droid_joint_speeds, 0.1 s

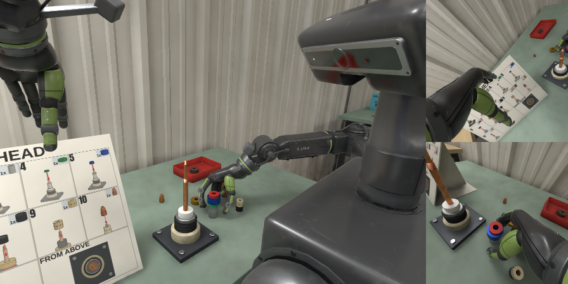R joints 93 65 -96 124 -96 41 -129, 423 -122 30, -17 47 -87, 94 34 0, 54, tips 15 12 125, 24 81 125, 6 81 125, -10 40 66, -21 39 59. L joints -22 124 64 101 116 -80 24, 410 244 318, 2 0 -100, -94 34 -1, 96, tips 15 12 123, 21 -106 124, 4 -106 125, -13 -107 122, -28 -104 102. Torso joints 227. Base. Camera -25 335 429, 68 -67 -30, -70 -72 3

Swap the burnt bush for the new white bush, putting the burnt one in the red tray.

[-0.01, -0.02, -0.01, 0.01, -0.06, -0.02, 0.05, 0.44, 0.000, 0.000, 0.000, 0.000, 0.000, 0.000, 0.000, 0.000, 0.000, 0.000, 0.000, 0.000, 0.000, 0.000, 0.000, 0.00, 0.00, 0.00, 0.00, 0.00, 0.00, 0.00, 0.00, 0.000, 0.000, 0.000, 0.000, 0.000, 0.000, 0.000, 0.000, 0.000, 0.000, 0.000, 0.000, 0.000, 0.000, 0.000, 0.000, 0.000, 0.000, 0.00]
